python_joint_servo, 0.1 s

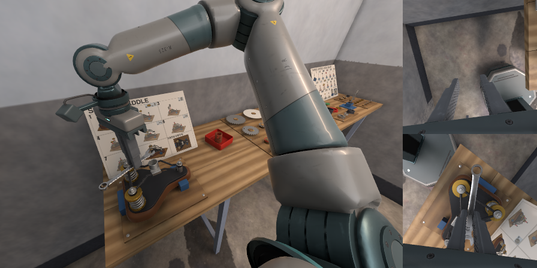R joints 132 26 -113 116 -56 73 148, 481 -87 180, 0 1 -100, 95 32 0, 13. L joints 109 50 -86 109 108 -103 53, 543 278 184, 0 0 -100, -14 -99 0, 44. Torso joints 575. Base. Head -38 35. Camera 124 -54 488, 64 -51 -57, -62 -79 0
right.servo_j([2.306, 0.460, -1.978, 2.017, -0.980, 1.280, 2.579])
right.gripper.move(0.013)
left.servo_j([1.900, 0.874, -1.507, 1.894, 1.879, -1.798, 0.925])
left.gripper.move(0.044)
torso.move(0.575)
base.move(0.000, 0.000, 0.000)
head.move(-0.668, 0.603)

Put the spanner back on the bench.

right.servo_j([2.351, 0.618, -2.040, 2.154, -1.015, 1.285, 2.627])
right.gripper.move(0.000)
left.servo_j([1.900, 0.874, -1.508, 1.894, 1.878, -1.798, 0.924])
head.move(-0.667, 0.603)
